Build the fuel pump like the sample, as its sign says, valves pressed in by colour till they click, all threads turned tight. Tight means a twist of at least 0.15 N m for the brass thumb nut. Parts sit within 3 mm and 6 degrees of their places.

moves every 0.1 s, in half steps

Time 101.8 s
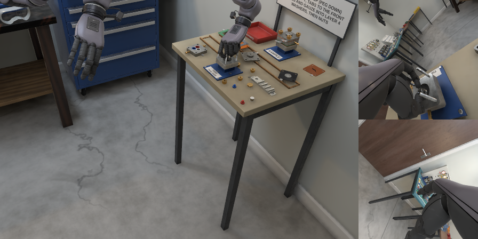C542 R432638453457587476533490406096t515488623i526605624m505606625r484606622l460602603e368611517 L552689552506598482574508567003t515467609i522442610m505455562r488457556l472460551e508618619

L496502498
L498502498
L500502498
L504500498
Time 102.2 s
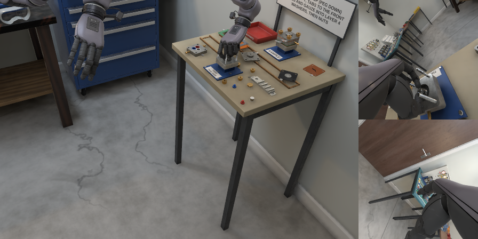C542 R432638453457587476533490406096t515488623i526605624m505606625r484606622l460602603e368611517 L552689552506598482574508567003t515467609i522442610m505455562r488457556l472460551e508618619

L504500498
L502502500
L502502502
L500502504
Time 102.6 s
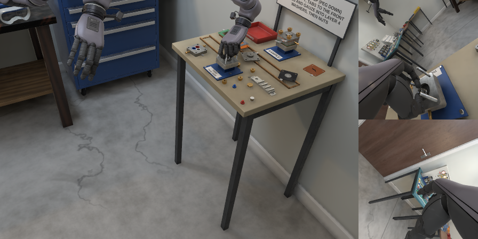C542 R432638453457587476533490406096t515488623i526605624m505606625r484606622l460602603e368611517 L552689552506598481574508567003t515467609i522442610m505455562r488457556l472460551e508618618

L498502504
L498502502
L498504500
L500504498
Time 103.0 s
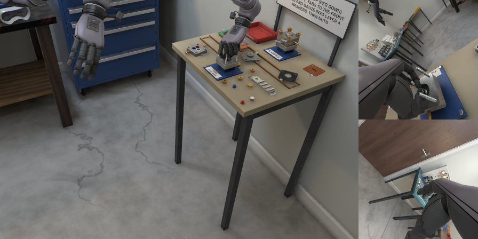C542 R432638453457587476533490406096t515488623i526605624m505606625r484606622l460602603e368611517 L552690552506598482574508567003t515467608i522442610m505455562r488457556l472460551e508618618

Lt504489495i499511494
L500504502
L500506504
hold
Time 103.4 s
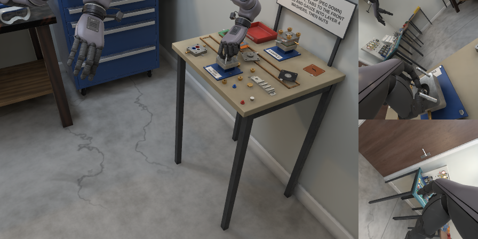C542 R432638453457587476533490406096t515488623i526605624m505606625r484606622l460602603e368611517 L552690552506598481574508567003t515466608i522442610m505455562r488457556l472460551e508618618

L499508506
hold
Lt503491497i499513492
hold
